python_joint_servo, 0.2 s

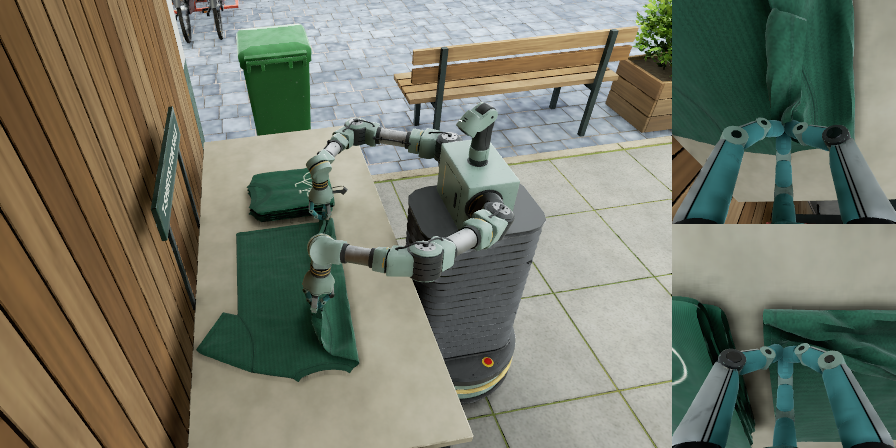R joints 92 35 -90 91 -124 110 143, 541 -185 856, 0 0 -100, 53 85 0, 0, tips 0 -9 144, 4 3 142, -5 5 143. L joints 108 38 -109 69 -107 96 -169, 632 311 922, 14 0 -99, -97 -18 -14, 1, tips 0 9 144, 7 -5 144, -7 -5 143. Torso joints 256. Base. Camera 694 1316 2117, -10 -75 -65, -99 17 -4
right.servo_j([1.602, 0.609, -1.575, 1.591, -2.169, 1.922, 2.493])
right.gripper.move(0.000)
right.move_thumb(0.000, -0.009, 0.144)
right.move_index(0.004, 0.003, 0.142)
right.move_middle(-0.005, 0.005, 0.143)
left.servo_j([1.878, 0.661, -1.910, 1.208, -1.870, 1.669, -2.956])
left.gripper.move(0.001)
left.move_thumb(0.000, 0.009, 0.144)
left.move_index(0.007, -0.005, 0.144)
left.move_middle(-0.007, -0.005, 0.143)
torso.move(0.256)
base.move(0.000, 0.000, 0.000)

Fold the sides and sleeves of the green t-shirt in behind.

right.servo_j([1.596, 0.601, -1.577, 1.571, -2.171, 1.914, 2.485])
right.gripper.move(0.020)
right.move_thumb(0.000, 0.012, 0.130)
right.move_index(-0.019, -0.011, 0.122)
right.move_middle(0.019, -0.011, 0.122)
left.servo_j([1.845, 0.639, -1.901, 1.160, -1.873, 1.635, -2.944])
left.gripper.move(0.020)
left.move_thumb(0.000, -0.011, 0.130)
left.move_index(-0.018, 0.010, 0.122)
left.move_middle(0.018, 0.010, 0.122)
